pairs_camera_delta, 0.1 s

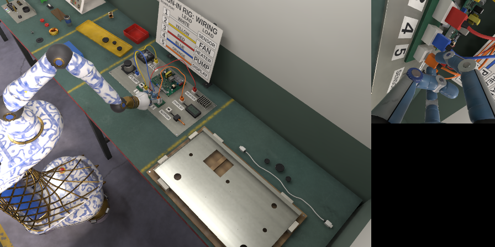R -146 -127 1590, 62 -17 77, 42 -76 -50, 23, tips 0 29 102, 15 4 148, -15 4 148. Base. Camera 2118, 0 -56 -83

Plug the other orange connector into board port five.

position x=+1 y=+3 z=+3 rotation rx=+1.7 ry=-1.9 rz=+1.2 grip=-15 thumb thumb_x=+0 thumb_y=+0 thumb_z=+0 index index_x=-17 index_y=-4 index_z=-8 middle middle_x=+17 middle_y=-5 middle_z=-8 | base forward=+0 left=+0 turn_left=+0.0
